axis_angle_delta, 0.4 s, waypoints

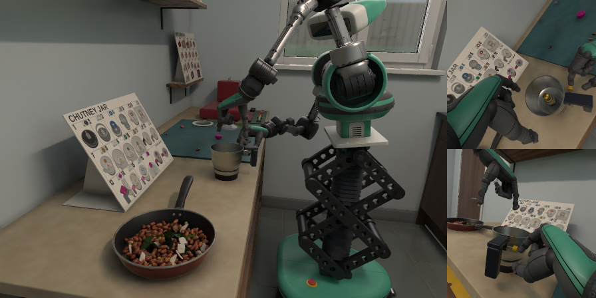R 397 211 881, 25 72 -65, 74 29 60, 11, tips 15 29 124, 15 65 125, 6 44 74, -10 40 66, -21 39 60. L 432 336 983, 1 1 -100, -90 43 -1, 60, tips 15 4 124, 15 -98 125, 7 -43 74, -10 -40 66, -21 -40 60. Base. Camera 300 1293 1244, 15 -94 -32, -98 -17 3

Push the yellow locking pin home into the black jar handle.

right position: -0.4 0.8 -0.1; thumb: 0.0 0.0 0.0; index: 0.0 -0.1 0.0; middle: 0.0 0.0 0.0; ring: 0.0 0.0 0.0; little: 0.0 0.0 0.0
left position: 0.0 0.0 0.0; rotation: 0.55 0.02 0.83 0.1; gripper: 6.0; thumb: 0.0 0.1 0.0; middle: 0.0 0.0 0.0; ring: 0.0 0.0 0.0; little: -0.1 0.0 -0.1
base: 0.0 0.0 0.0
